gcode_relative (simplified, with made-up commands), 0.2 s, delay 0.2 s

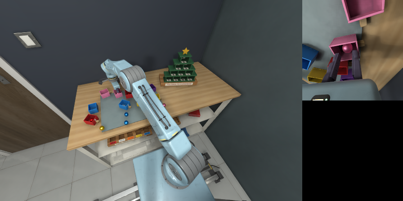R 696 225 66, 0 0 -100, 98 19 0, 30. Base. Camera 14 160 626, 63 -21 -75, -32 -95 0

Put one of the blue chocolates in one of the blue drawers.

G91 G1 X-38.1 Y-4.3 Z4.6 A0.2 B-0.1 C3.7 S35.0
